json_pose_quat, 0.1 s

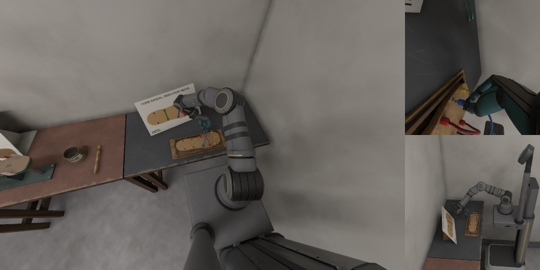R 415 18 71, -60 -2 -80, 2 -100 1, 0, tips 13 32 105, 14 45 106, 5 37 55. Base. Camera 5 143 740, 49 -12 -86, -24 -97 0
{"arm": {"position": [0.415, 0.018, 0.071], "rotation": [0.010, 0.948, 0.006, -0.317], "gripper": 0.000, "thumb": [0.013, 0.032, 0.105], "index": [0.014, 0.045, 0.106], "middle": [0.005, 0.037, 0.055]}, "base": [0.000, 0.000, 0.000]}

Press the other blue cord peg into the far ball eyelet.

{"arm": {"position": [0.417, 0.016, 0.071], "rotation": [0.017, 0.948, 0.040, -0.316], "thumb": [0.014, 0.040, 0.101], "index": [0.015, 0.037, 0.103], "middle": [0.005, 0.037, 0.056]}}
